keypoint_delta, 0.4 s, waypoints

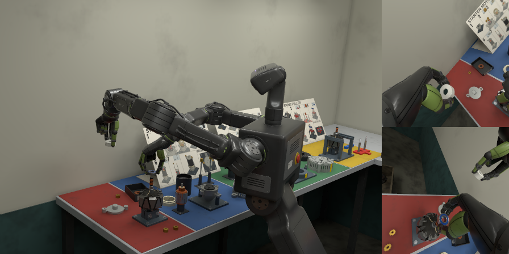R -116 639 1681, -1 100 0, -100 -1 -7, 27, tips 15 25 124, 24 66 125, 6 68 125, -10 42 56, -22 42 51. L -281 533 1697, 1 100 -1, 43 -1 -90, 33, tips 16 -23 124, 24 -69 125, 7 -71 125, -10 -43 56, -22 -42 51. Base. Camera 854, 2 26 97, 100 -6 0

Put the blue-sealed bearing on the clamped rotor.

R499502510486500500515501504t501511498i499495499m500493498r500500500l500500500 L499500500494500513507500486t502468489i498516495m499516494r500500500l500500500 B500500500
